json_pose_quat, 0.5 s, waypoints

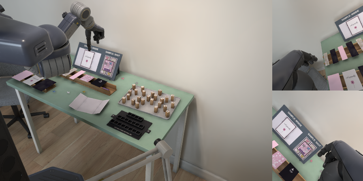R 534 -126 291, 0 0 -100, 100 -2 0, 56, tips 15 -4 125, 15 91 126, 6 44 74, -10 40 66, -21 39 60. L 454 331 321, 0 0 -100, -100 0 0, 96, tips 15 12 123, 21 -106 124, 4 -106 125, -13 -107 122, -28 -104 102. Base. Camera -504 -684 801, 78 25 -57, 30 -95 0
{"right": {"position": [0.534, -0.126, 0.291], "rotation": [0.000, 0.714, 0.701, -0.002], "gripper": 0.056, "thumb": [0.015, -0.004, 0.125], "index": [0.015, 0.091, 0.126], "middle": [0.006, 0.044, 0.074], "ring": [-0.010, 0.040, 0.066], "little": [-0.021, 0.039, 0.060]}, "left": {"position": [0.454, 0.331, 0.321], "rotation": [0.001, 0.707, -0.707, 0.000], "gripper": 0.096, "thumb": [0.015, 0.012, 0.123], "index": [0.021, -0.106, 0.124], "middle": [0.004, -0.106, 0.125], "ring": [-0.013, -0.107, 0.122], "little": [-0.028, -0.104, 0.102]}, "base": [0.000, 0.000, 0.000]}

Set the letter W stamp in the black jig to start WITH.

{"right": {"position": [0.548, -0.220, 0.236], "rotation": [0.000, 0.772, 0.636, -0.001], "gripper": 0.029, "thumb": [0.015, 0.015, 0.125], "index": [0.015, 0.070, 0.126], "middle": [0.006, 0.044, 0.075], "ring": [-0.010, 0.040, 0.067]}, "left": {"position": [0.454, 0.330, 0.321]}}
